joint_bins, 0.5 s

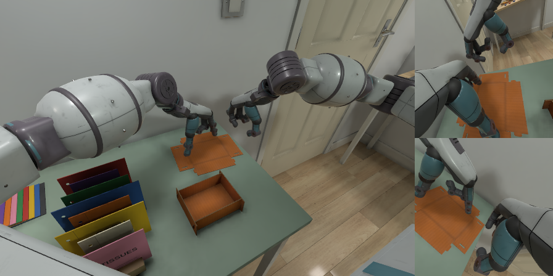R joints 109 44 -70 128 55 -94 70, 647 -72 84, -12 -1 -99, 99 11 -12, 33, tips 23 21 138, 24 95 139, 9 55 93. L joints 126 50 -94 109 105 -51 -14, 681 69 60, -15 -6 -99, -36 93 -1, 81, tips 22 11 153, 22 -126 154, 8 -54 93. Torso joints 270. Camera 202 318 526, 67 -38 -64, -47 -88 4

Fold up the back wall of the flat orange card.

128 128 128 128 128 128 128 71 128 128 128 128 128 128 128 128 128 122 125 122 125 123 137 125 173 128 128 128 128 128 128 128 128 128 127
